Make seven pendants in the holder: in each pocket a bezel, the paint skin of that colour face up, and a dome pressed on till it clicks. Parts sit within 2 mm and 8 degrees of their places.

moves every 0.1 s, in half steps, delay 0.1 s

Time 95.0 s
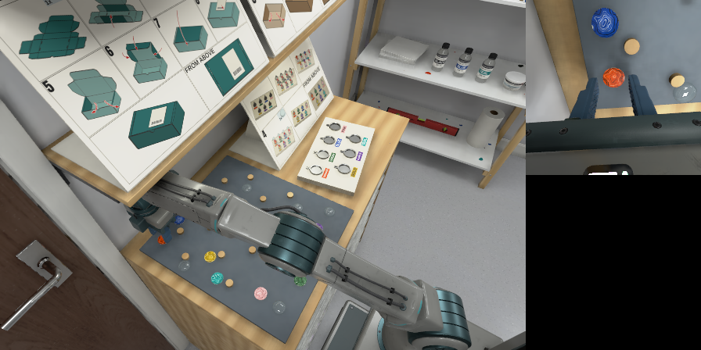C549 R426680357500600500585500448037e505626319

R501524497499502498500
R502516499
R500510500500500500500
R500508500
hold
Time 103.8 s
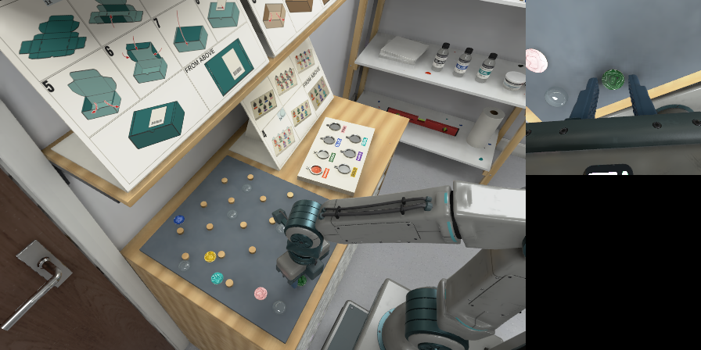C549 R513683328500600500578500562037e587586301

R500510500
R500508500
hold
hold
hold
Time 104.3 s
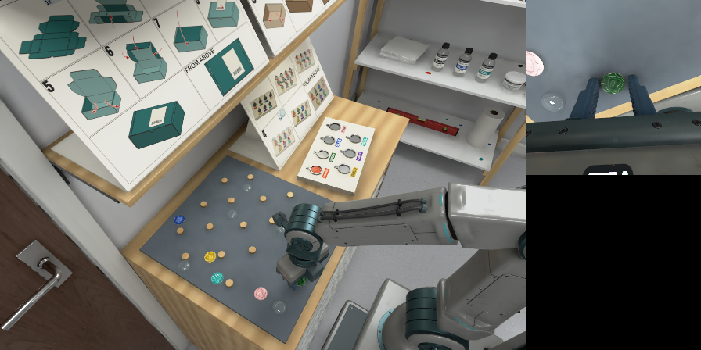C549 R513685328500600500578500562037e586586302

R500504500500500500494
hold
R499504498500500500494
R499504498498498501494
hold
R500504500500500500494
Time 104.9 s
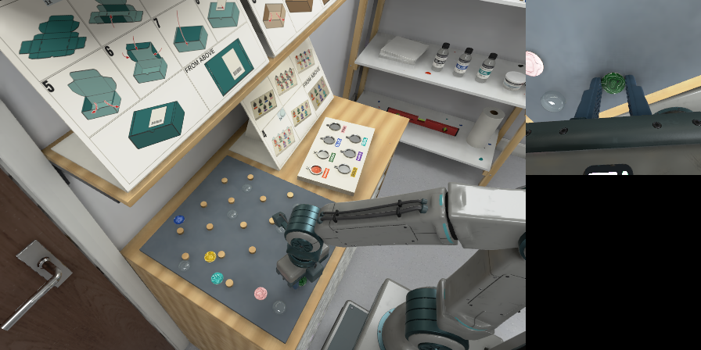C549 R513685328500600500578500562029e586586302

hold
hold
R500486500
R502470504
R505468522
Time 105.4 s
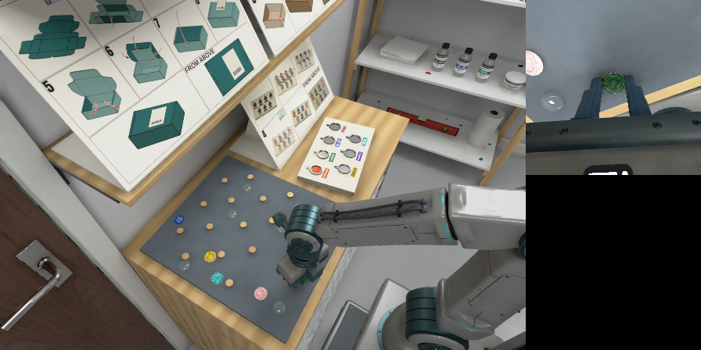C549 R513685328500600500578500562029e586586301

R511480545
R516488574
R521488591
R523486601
R526486602
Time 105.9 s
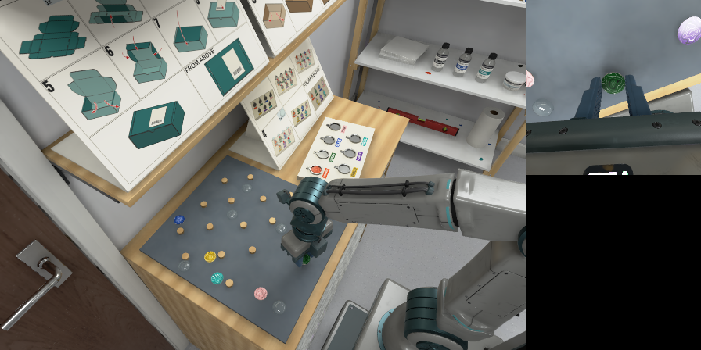C549 R516679341500600500578500562029e587586302

R526488604
R525490607
R525492607
R525492605
R525494605
